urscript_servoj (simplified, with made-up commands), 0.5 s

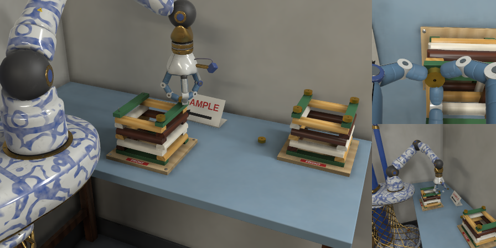R joints -36 50 -71 112 55 62 136, 468 -114 947, 0 0 -100, -96 28 0, 21, tips 0 -18 132, 18 7 133, -14 12 132. Torso joints 563. Base. Camera -430 -826 1463, 70 55 -46, 61 -79 0
servoj([-0.6263, 0.8674, -1.2449, 1.9553, 0.9634, 1.0840, 2.3705])
rq_move(218)
set_thumb([0.000, -0.018, 0.132])
set_index([0.018, 0.007, 0.133])
set_middle([-0.014, 0.012, 0.132])
set_torso([0.563])
set_base([0.000, 0.000, 0.0000])

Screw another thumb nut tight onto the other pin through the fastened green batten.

servoj([-0.6834, 0.8029, -1.2575, 1.9192, 0.8681, 1.1057, 2.2617])
rq_move(189)
set_thumb([0.000, -0.026, 0.132])
set_index([0.024, 0.013, 0.132])
set_middle([-0.023, 0.014, 0.132])
set_base([0.000, 0.000, -0.0003])
